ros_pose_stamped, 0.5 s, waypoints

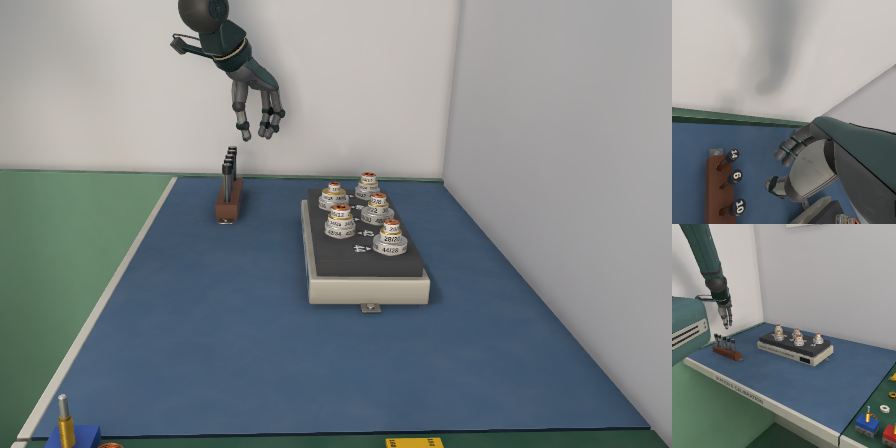R 668 221 128, 0 0 -100, 95 33 0, 25, tips 15 26 125, 23 67 125, 6 67 125. Camera 284 -807 356, 45 83 -34, 89 -46 5
pose: {position: {x: 0.6677, y: 0.2212, z: 0.1282}, orientation: {x: 0.581, y: 0.814, z: 0.000, w: 0.003}}
gripper: {position: 0.0255}
thumb: {thumb_x: 0.0150, thumb_y: 0.0265, thumb_z: 0.1246}
index: {index_x: 0.0234, index_y: 0.0668, index_z: 0.1251}
middle: {middle_x: 0.0064, middle_y: 0.0671, middle_z: 0.1252}

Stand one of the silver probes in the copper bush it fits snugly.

pose: {position: {x: 0.6392, y: 0.2731, z: 0.1290}, orientation: {x: 0.544, y: 0.839, z: -0.001, w: 0.001}}
gripper: {position: 0.0250}
thumb: {thumb_x: 0.0149, thumb_y: 0.0271, thumb_z: 0.1238}
index: {index_x: 0.0234, index_y: 0.0667, index_z: 0.1251}
middle: {middle_x: 0.0064, middle_y: 0.0675, middle_z: 0.1253}
